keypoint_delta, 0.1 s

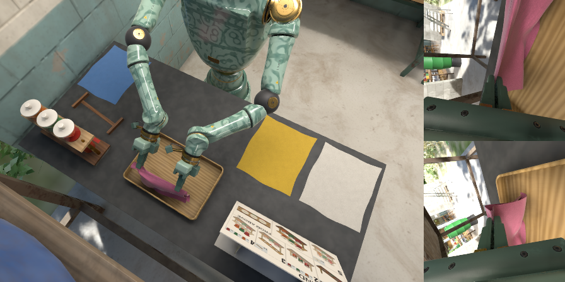R -303 917 287, -38 63 -68, 31 78 54, 2. L -146 915 197, -38 62 -68, 30 78 55, 2. Base. Camera 1035, -2 92 39, 100 2 0

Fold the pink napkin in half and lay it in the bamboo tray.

R506508510503508507501501502 L506509511501501501503508506 B500500500
